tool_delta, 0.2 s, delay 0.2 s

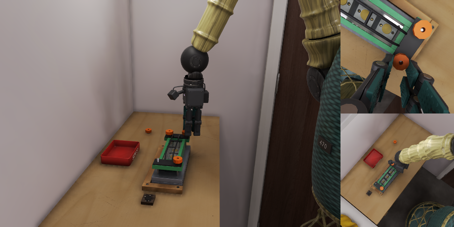R 75 382 921, -1 100 0, -11 0 99, 24. Camera 1364, 0 34 94, 100 -1 0

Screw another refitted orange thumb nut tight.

R501489499500500556498
